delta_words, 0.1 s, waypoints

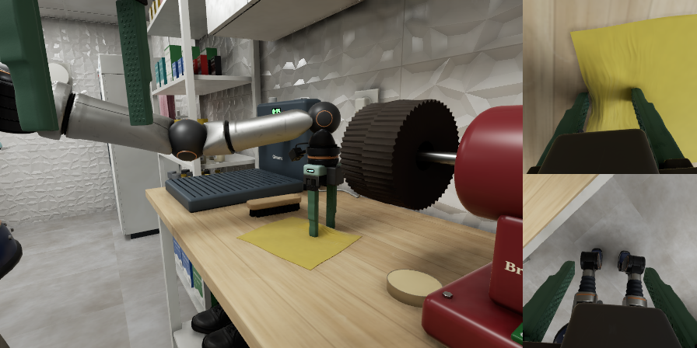R -118 -8 220, 0 100 0, -28 0 -96, 80. L 122 237 601, -1 100 -2, -73 -2 -68, 49. Camera 1100, -1 19 98, 100 4 0

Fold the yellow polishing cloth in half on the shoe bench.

R right 0 L left 5 down 2 near 3 tipaway 0 close 4
